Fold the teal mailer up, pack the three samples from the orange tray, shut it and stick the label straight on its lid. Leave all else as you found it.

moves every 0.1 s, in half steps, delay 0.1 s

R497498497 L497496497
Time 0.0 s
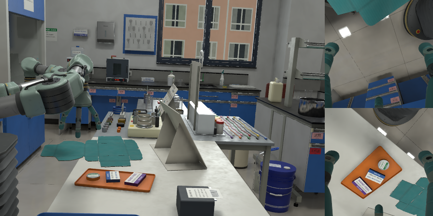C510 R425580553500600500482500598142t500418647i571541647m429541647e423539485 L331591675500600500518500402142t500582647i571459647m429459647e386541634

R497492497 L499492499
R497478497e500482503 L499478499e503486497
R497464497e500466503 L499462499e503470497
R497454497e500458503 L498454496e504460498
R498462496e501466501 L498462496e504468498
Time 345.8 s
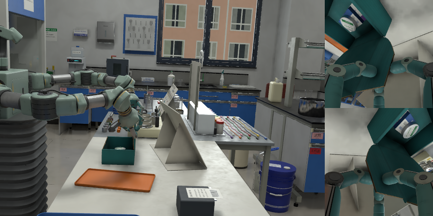C510 R474595609525574563477442578011t500486633i513508633m491505633e398556536 L470595680531574440514559580017t500527633i511494634m491495633e386548744

Rt500505500m504497500 Lt500505501m505503500
Rt500505499 Lt500497499i491505494m507504494
Rt500506499 Lt500489495i484510488m513508487
Rt500506499 Lt500483492i478512481m518510480
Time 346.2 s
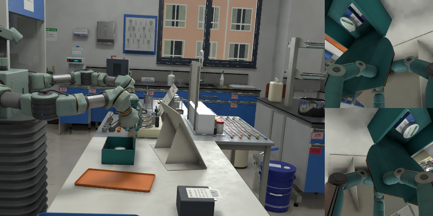C510 R474595609525574563477441578005t500490634i514508633m495503633e398556536 L470595680531574440514559580016t500530633i511494632m494498633e386548744

Rt500504497i495497497m506496495 Lt500487493m518508482
R497496500t500508493i488494492m512492489 Lt500493497i480508484m518505484
Rt500506493i490495493m510492490
R497496500t500508493i489494492m511492489
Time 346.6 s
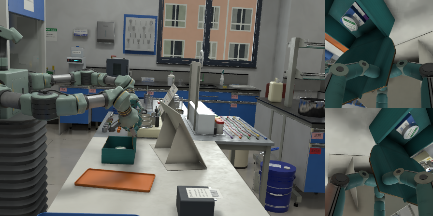C510 R474595610525574563477441578002t500493633i513507632m497503633e398556536 L470595680531574440514559580007t500519628i509499631m494503630e386548744

Rt500509492i487493490m513491488
Rt500511491i485492489m515490486 L496498502
Rt500512490i484491487m516489484
Rt500513489i482490485m518488482
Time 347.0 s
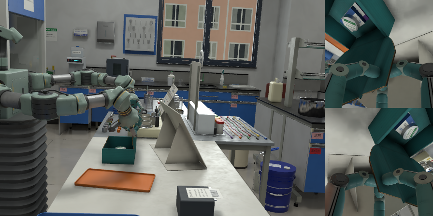C510 R474595610525574563477441578001t500493632i513507632m497503632e398556537 L470595680531574440514559580007t500519629i509499631m494503630e386548744

R497496497500502500500t500514488i481490484m519488480 Li481507484
R493496499501512499500 L494500503499486499500
R489498500504526498500e487490476 L489500503496472496500
R482498502507538496500 L480500503493458493500
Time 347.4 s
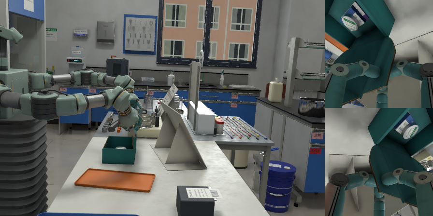C510 R474595610529573562481441578001t500493632i513507632m497503632e397555535 L470595680535573442510559580007t500519629i509498631m494503630e385548746

R475498503508544494500 L475500501491452492500
R475498506510546493500 L474500498491452492500
R476498508510546493500 L477500495493454493500e482444507
R478498509510542493500 L479500491493458493500t500498499
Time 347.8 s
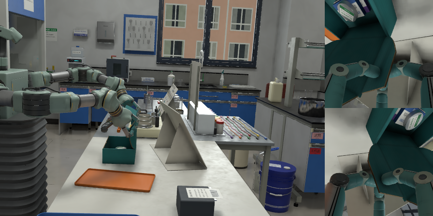C510 R471595611547569556500437578001t500493632i513506632m497503632e393552528 L466595680553569450491563578007t500518628i509498631m494504630e379541751

R476498510508538491500 L479500488491462492500
R476498513508534491500 L477500483491464492500
R478496517508532491500 L478500482493466490500
R481496520508532491500 L481498479493468490500
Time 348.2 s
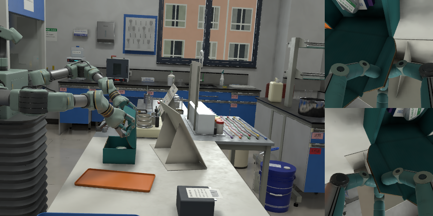C510 R467595612561564547513434574001t500493632i513506632m497503632e392551526 L463595678566564461478566572007t500518628i508500630m494505629e378537751

R483496523507528490500 L484496476493472487500
R485498524507526490500 L484498473493474487500
R481500526507522490500 L482500472494478489500t500491496i476509483m524504485
R478500526507520490500 L480502469494480489500
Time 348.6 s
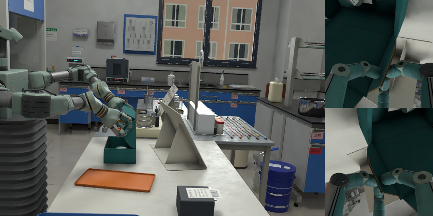C510 R465595615571558539520430568000t500493632i512505632m497502632e393555529 L462595675575559470471570565007t500518628i507500630m494507628e380544750

R477504527505520489500e519526529 L478504468494482489500
R477504527505520489500e520526534 L478508468494482489500i477511480m524502483
R478508532504518490500m519489481e522530538 L480510469494482489500i478511478m525501482
R477510527504516490500e518532531 L480510472495484487500i478511478m524501482
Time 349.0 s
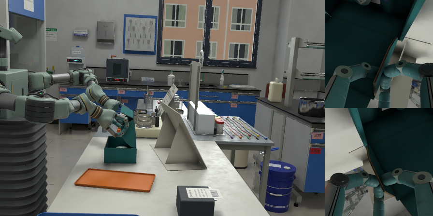C510 R462596618579552531523426564000t500493632i512506631m496502632e396560533 L459596671582553478469573560006t500518630i504498634m494509630e384549747

R474514519505508489500e509534522 L476514479495490487500
R468518511505504489500t500515488i481490484m520489480 L470518485495496487500
R473516508504498490500 L473514491496500490500
R483508506501498496500t500513490i483491486m518490483 L480508492
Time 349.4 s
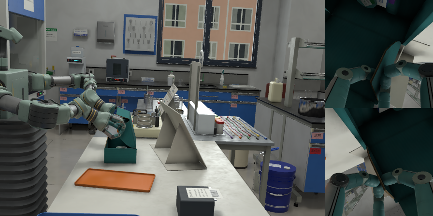C510 R459598620584546528522423560000t500493632i512506632m496502632e397564535 L456598669586547482471576558006t500518630i501495634m494509630e385553745

Rt500508493i488494491m513494489 L490504493
Rt500504496i493497495m508497494
R497498500500500500500t500499499i498500499m503501498 L497498500500500500500t500496497i487512484m519498489
Lt500500499i491510489m515495493
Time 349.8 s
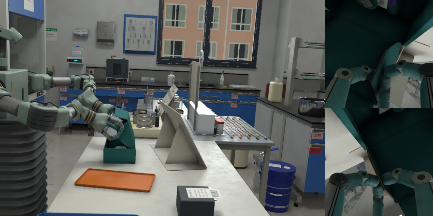C510 R458599620584545529521423560001t500492632i512505632m495501632e396566534 L455598669587545482472577558006t500518630i500495634m494509630e385556746

Rt500500499m503502499 Lt500505501i496507494m509492498
R499498501 Lt500507502i499505497m506490501
L497498497m506490501
Lt500502501i497506495m506491500
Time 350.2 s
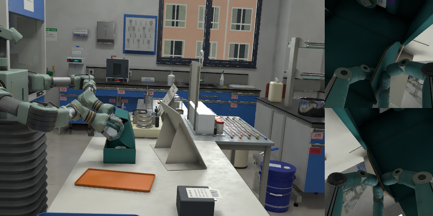C510 R458599620585545529521423560004t500490632i512506632m495502632e396566534 L455598669587545482472577558010t500524631i503494635m495508630e385555746

Lt500494497i489511487m514496493
R496500502 L494500494t500487493i482515479m520501485
R487508505501498496500 L486510489496502496500t500486493i480516477m521502484
R476518508501498493500 L476522485494504492500t500489495i481516480m518500488
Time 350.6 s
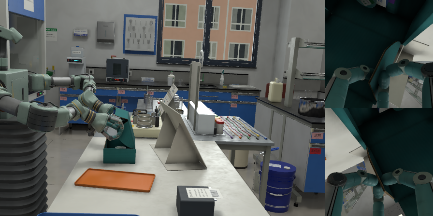C510 R457599620585544529520422560004t500490632i512507632m495502632e396567534 L455598669588545482473577557007t500520629i502494634m498508628e385556746

R469528506503496489500 L467532485494504486500t500493499i486514486m513498494
R468534502505498486500 L464538491495504485500t500499501i491511491m508495498
R470538499507498484500t500502499 L467544494495504485500t500503503i497509496m503492502
R473542496507498484500i497499498m504501498 L470546496495504485500t500504502
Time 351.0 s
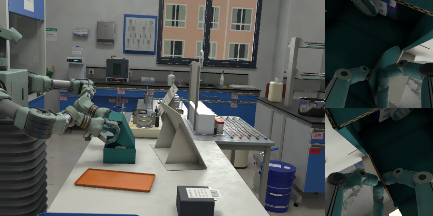C510 R453603621587538531514420558004t500490632i513507633m495502632e394573533 L450603668591537480480580556007t500520629i501492635m499508629e384563747

R476544496504496487500e479548491 L474548498495504487500i497509495e486554503
R479542496503496489500e480538492 L479546499497504489500t500501501e489544503
R484528499 L484532499t500493497i489514487m511497495
Rm504500498 Lt500489494i482517478m517501487
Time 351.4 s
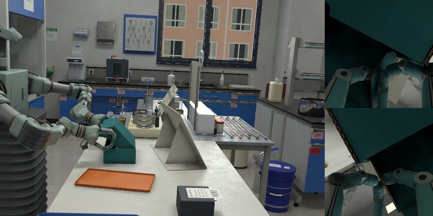C510 R449610620589530534506417556004t500490632i512508633m494503632e390583531 L446609668593529477488583555006t500519630i501492636m499507629e381573748

Lt500489493i479519474m520503483
Lt500489494
Rt500502499 L494516494496500502500
Lt500489494i479520474m519505483
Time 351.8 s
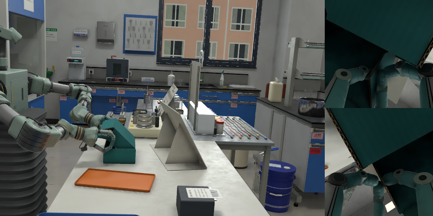C510 R449611620589529534506417556004t500490632i512508633m494503632e390583531 L446610668593529478488582556004t500516629i501491635m500506629e381573748

Rm505499498
R500500497500498500500 L494514497496502502500t500491495i480519476m517504485
R501502490500492500500 L494514503496508502500t500494497i483518481m515502489
R502504483500488500500 L495514511496512502500t500496498i485516484m512501492
R501502484 L495514511496510502500t500497498i487516485m511500493
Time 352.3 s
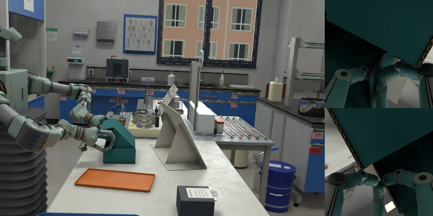C510 R449611620589529535505417556004t500490632i512508633m494503632e389583530 L446610668593529476489582556004t500515630i501491636m500506630e380572748

Lt500498499i488515486m510500494
Li489515487m509499495
Lt500499500i489514488m508499496
Li489514488
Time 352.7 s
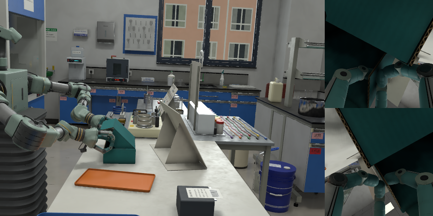C510 R449612619587529539503417556005t500491632i514511634m497503632e388581527 L446610669592529472491582556004t500516630i502491637m500505630e378571751

Li490514489m507499497
L499508501t500499500
L499504504t500500499
L497498509t500501500
L497494509m507498497
L499492507t500499500i489510489m506498497
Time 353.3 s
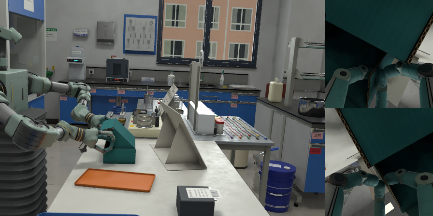C510 R449612619587529539503417556005t500491632i514511634m497503632e388581527 L445610670591530472490582556007t500519631i503491637m500507630e378571752

L499490504t500497500i494507491m501494499
Lt500497501i503502494m493489501
Lt500497502i508500496m488486503
Li508501496m486488503
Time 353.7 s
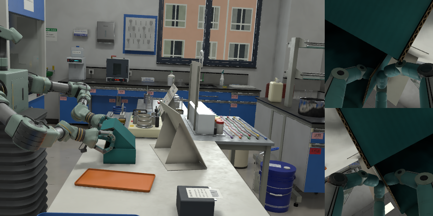C510 R449612618587529539503417556004t500491632i513510633m496503632e387581527 L446609671591529472490583555007t500516632i508490635m495501629e377570753

R499500499 Li506501497m488489504
Li505502497m492491502
Li502502500m495492502
Lt500505500i505498501m493491501
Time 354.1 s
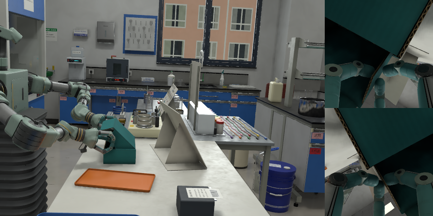C510 R449612618587529539503417556004t500491632i513510633m496503632e387581527 L446609671591529472490583555018t500516633i514492631m483491633e377570753

L499498499
L494498500t500506500i504497501m494494500
L480496500t500504500i503498500
L462492502500502500500t500504500i504498500m496496500
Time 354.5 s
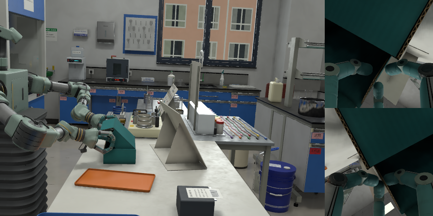C510 R449612618587529539503417556004t500491632i513510633m496503632e387581527 L445609671591529472490583555031t500522633i518489633m476485633e377571753

Rm503500498 L446490507500506500500m498498500e478496523
Rt500501499 L438486515500512500500m501501500e464484538
L436476532500528500500m504504500
L439464549500542500500
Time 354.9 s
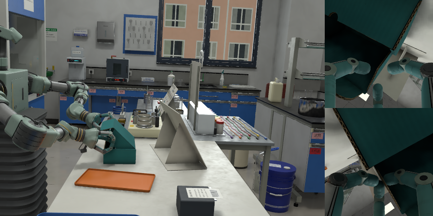C510 R449612618587529539503417556004t500491632i513510633m496503632e387581527 L436608672590529468493583555036t500524633i521488633m475484633e373570756

Rm503500499 L452458562500550500500m503503500
L465458566500550500500
L477464561500546500500
L487476540500532500500
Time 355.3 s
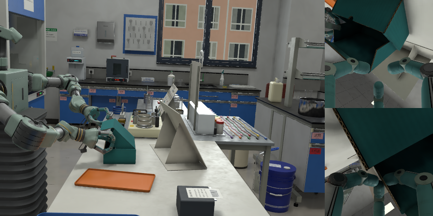C510 R449612618587529538503417556004t500491632i513510633m496503632e387581527 L428601682578529444508583555033t500525633i522488633m478487633e354560771

L493486519
L497494503
hold
hold
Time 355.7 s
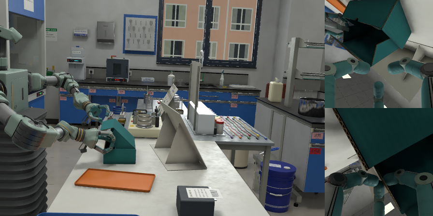C510 R449612618587529539503417556004t500491632i513510633m496503632e387581527 L427599686572529437514583554033t500525633i522488633m479487633e345557775

L511460466510520490500t500503500i502499500m498499500
L524422434519542483500t500504500i504498500m496498500
Rm503500499 L531402407529560475500t500505500i504497500
L526412403533566474500i503498500
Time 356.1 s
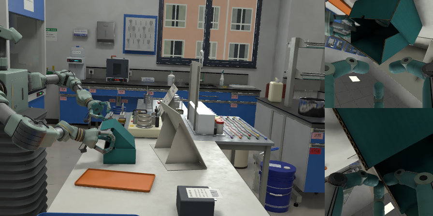C510 R449612618587530538503417556004t500490632i513509633m496503632e387581527 L429592679564529429527578556038t500527633i524487633m476486633e348553774

L519432408536568474500t500504500i503498500m496498500
L515450418539566477500m497499500e583428430
L513466426541564478500t500505503i504497503m495498503
L513478435542562479500t500503503i504498504m496498504
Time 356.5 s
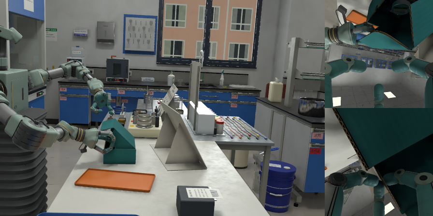C510 R449612618587529539503417556004t500490632i513510633m496503632e387581527 L433581663537539416560559554047t500532633i527484633m473484633e363537764

L513490443545560482500t500505506i505497506m495497506
L513498452546558483500t500502503i503498504m497498504
L513506460548554485500t500506506i504498505m496498505
L516510469549552486500t500503503i502499502m499499502
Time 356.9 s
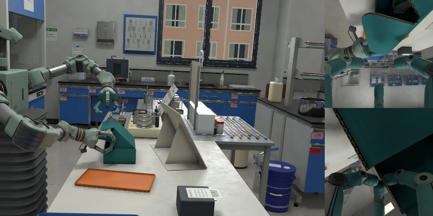C510 R449612618587529539503417556004t500490632i513510633m496503632e387581527 L435581653509562422585536539059t500537639i533481639m467481640e379526745

L518514476549546489500t500504506i504498506m496498506
L518514481551542490500t500501501i502499502m499499502
L520514485551538493500t500505504i505497505m495497505
L518510487552536495500t500503502i501499502m499499502
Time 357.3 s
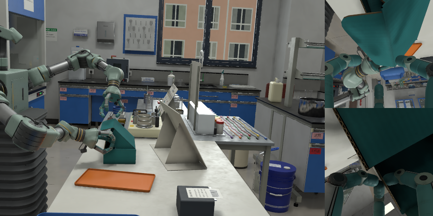C510 R449612618587529539503417556004t500490632i513510633m496503632e387581527 L438584651496580440594523525066t500540643i536479644m464479644e386520732

L518506487552530498500t500507503i505497503m495497503e534478378
L515502487551526499500t500504501i502499501m498499501e530488382
Rm503499499 L511498486550520500500t500506501i505497501m495497501e526498389
L507494481547516500500t500503500i503498500m497498500e520500389
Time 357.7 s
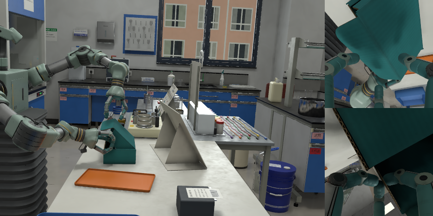C510 R449612618587529538503417556004t500490632i513510633m496503632e387581527 L442586649488595472598516512078t500547646i541477646m460477647e393514707

L498490476544510503500t500506500i505497500m495497500e515502389
Rt500502499 L492488473541506503500t500504500i504498500m496498500e509506395
L491488480528504502500
hold
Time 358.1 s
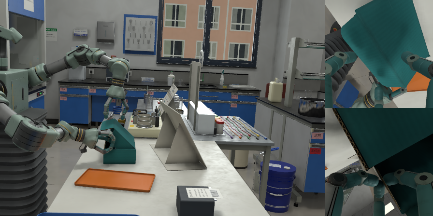C510 R449612618587529539503417556004t500491632i513510633m496503632e387581527 L441584645485599496598515511088t500553646i545474647m455474647e395514691

L497496500504500501500
hold
hold
hold
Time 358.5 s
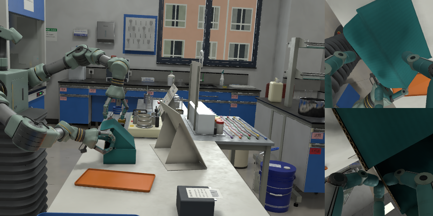C510 R449612618587529538503417556004t500491632i513509633m496503632e387581527 L441584645484599498598516511089t500553647i546474647m454474647e395514689

L496498502
Rm503500498
Rt500501499 L496498504
L494498506
hold
L496498504
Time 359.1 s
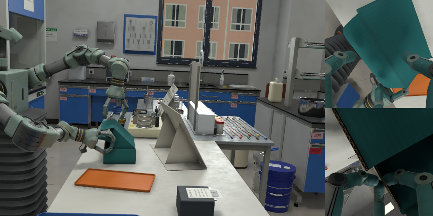C510 R449612618587529539503417556004t500490632i513509633m496503632e387581527 L441584645484599498598516511089t500553647i546474647m454474647e395514689

hold
hold
L497526500500498500500
L496554499499496499500
L496568499
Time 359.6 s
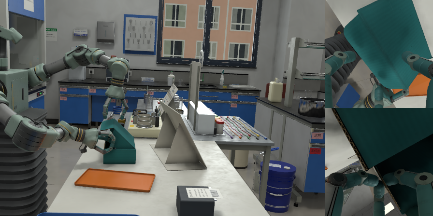C510 R449612618587529539503417556004t500490632i513509633m496503632e387581527 L441585645484599498598516511089t500553647i546474647m454474647e395514689

L497560500
L497536500
hold
hold
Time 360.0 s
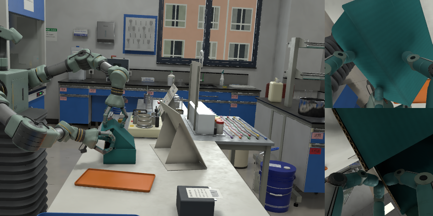C510 R449612618587530539503417556004t500490632i513509633m496503632e387581527 L441595645485599497598516513089t500553647i546473646m454474647e397519691

L496500502500500500500
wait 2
R497494503t500499500i498497499m500502500
R496492504t500496500i499498499m494505500 Lm500499500
Rt500487502i505501500m486510501
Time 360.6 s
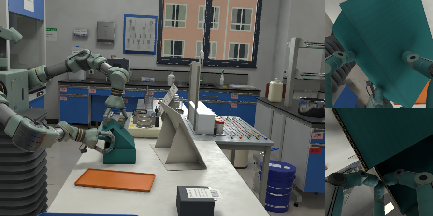C510 R449612618587530539503417556004t500490632i513509633m496503632e387581527 L441596645485599498598516513089t500553647i546473646m454474647e397520691

R496494502t500494500i500499499m491506501
R482494496t500490500i507503499m487507501
R466492489500498500500t500497499i503501499m495502500
R449490484500494500500t500493500i506503500m493503500e477494472
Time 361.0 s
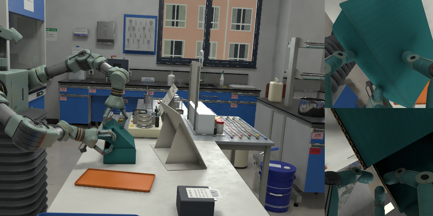C510 R449611618587529539503417556020t500481633i515509633m485510633e387581527 L441596645484599498598516513090t500553647i546473646m455473647e397520691

R440486476500488500500t500496500e467482457
R441476460500474500500m497501500e442452422
R448466442500460500500t500500501i502501500m499500500e413428397
R465458430500450500500t500501500e399414397
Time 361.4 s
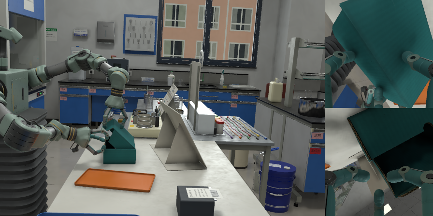C510 R438609612583530547498417556034t500474632i521512633m478513633e377575514 L441596645484599498598516513090t500553647i546473646m455473647e397520691

R479458427500448500500e398418410
R490460435500452500500e414434434 Li499501501
R495472456500468500500e447458463
hold
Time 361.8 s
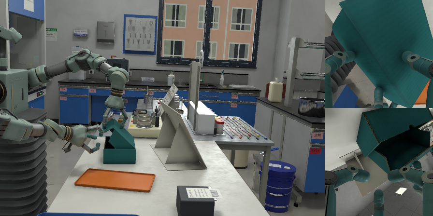C510 R435602601567530569482417553034t500475632i521512632m478513633e362563501 L441596645485599498598516513090t500553647i546473647m455473647e397520691

Li499501500
hold
hold
hold
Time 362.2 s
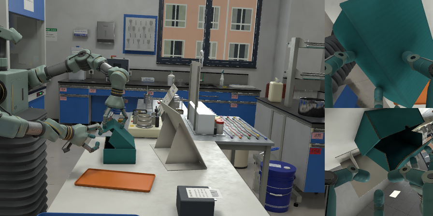C510 R434601599564530571480417552034t500475632i521512632m478513633e361562501 L441596645484599498598516513089t500553647i545473647m455473647e397520691

hold
Li500501499
R499498504
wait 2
Lm500501500
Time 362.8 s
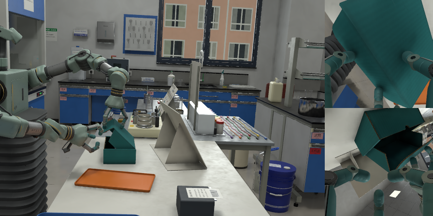C510 R435602599564530571480417552034t500475632i521512632m478513633e362562501 L441596645485599498598516513090t500553647i546473646m454473647e397520691

hold
R497494503t500498500i501501500m499500500
R504458510497494494500
R510406521493484487500m499501500e516444504 Li500501501
R519370532485474480500t500497500i503502500m498502500e524408512
R521360539483468478500t500498500e532384522 L497498503m499500500
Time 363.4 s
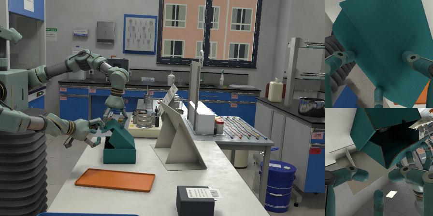C510 R436593601561529574474419553036t500474632i522513632m477513633e362559501 L441596645485599498598516513090t500553647i546473646m454473647e397520691

R522370543478464474500t500496500i504502500m496502500
R524388545475460471500 Li500501500
R526418542468456470500t500495502i504502502m495502502
R525452535465456470500
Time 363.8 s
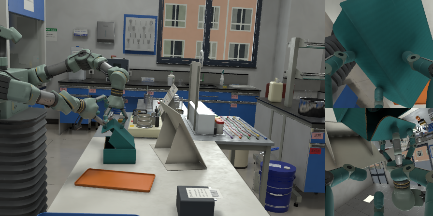C510 R440571610546531583447435554045t500469633i527515633m473515633e370530509 L441596645484599498598516513090t500553647i546474647m454473647e398519691

R525488529463456472500t500496504i505503505m495503505
R523522522460458475500t500496504
R524552515457458475500t500496505i505503506m496503506e557476568
R527578507456460477500t500495505e559506560
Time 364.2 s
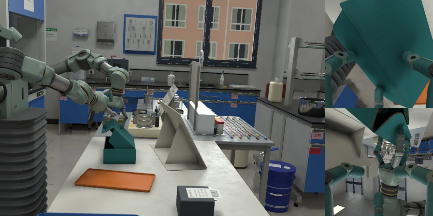C510 R444573614530544584424458549057t500464638i532518638m468518638e377518522 L441596645485599498598516513090t500553647i546474647m454473647e397519691

R530600498451462478500t500496504i504502505m496502505e563532552
R534616488450464480500t500496504i503502504e565546548
R535622481450468483500t500497504i504502505m496502505e563554547
R536622474450472485500t500497504e557558544
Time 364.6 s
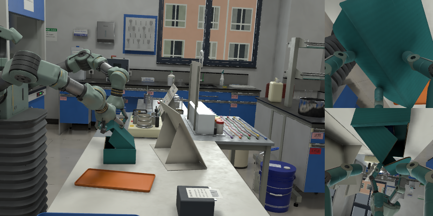C510 R450592612519564575410481539067t500459643i537521644m464521644e387524530 L441596645485599498598516513090t500553647i546474647m454473647e397520691

R533610471454476487500t500496503i502501503m497502503e550554543
R531594471460482489500e543550539
R524572475469488492500e532544528
R514540486m502501500e519526518 Li500499500
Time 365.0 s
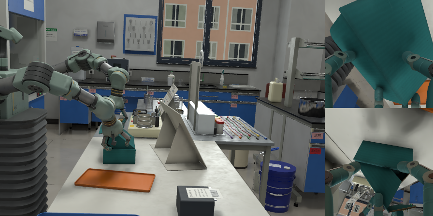C510 R456611606515579559405495530074t500455646i539522647m460523646e394532535 L441596645485599498598516513090t500553647i546474647m454473647e397520691

R504512496491498497500m501500500e512514511
hold
hold
hold
